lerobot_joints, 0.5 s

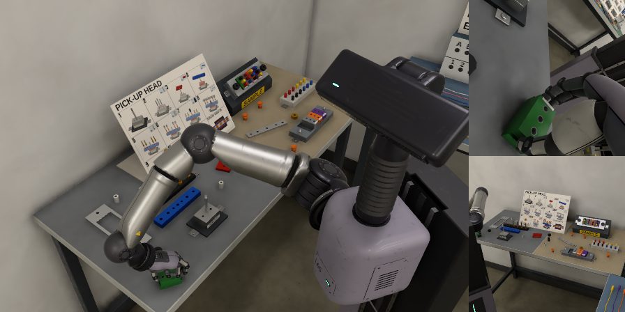R joints 115 30 27 83 141 84 18, 426 -224 880, -1 0 -100, -100 -5 1, 47, tips 13 9 105, 20 69 105, 5 69 105, -8 34 53. Torso joints 785. Base. Camera 461 434 1833, -23 -72 -65, -95 31 0
{"j1.pos": 114.6, "j2.pos": 30.2, "j3.pos": 27.4, "j4.pos": 83.2, "j5.pos": 140.6, "j6.pos": 83.5, "j7.pos": 17.8, "grip.pos": 58, "thumb_x.pos": 13.1, "thumb_y.pos": 9.2, "thumb_z.pos": 104.7, "index_x.pos": 19.6, "index_y.pos": 68.9, "index_z.pos": 105.3, "middle_x.pos": 5.2, "middle_y.pos": 68.7, "middle_z.pos": 105.3, "ring_x.pos": -8.4, "ring_y.pos": 33.8, "ring_z.pos": 53.2, "t1.pos": 785.0, "forward.pos": 0.0, "left.pos": 0.0, "turn_left.pos": 0.0}

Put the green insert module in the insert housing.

{"j1.pos": 128.6, "j2.pos": 34.2, "j3.pos": 27.3, "j4.pos": 91.6, "j5.pos": 142.6, "j6.pos": 87.7, "j7.pos": 24.4, "grip.pos": 40, "thumb_x.pos": 14.1, "thumb_y.pos": 31.2, "thumb_z.pos": 100.7, "index_x.pos": 18.6, "index_y.pos": 57.9, "index_z.pos": 104.3, "middle_x.pos": 5.2, "middle_y.pos": 55.8, "middle_z.pos": 102.3, "ring_x.pos": -8.4, "ring_y.pos": 33.8, "ring_z.pos": 51.2, "t1.pos": 785.1, "forward.pos": 0.0, "left.pos": 0.0, "turn_left.pos": 0.0}
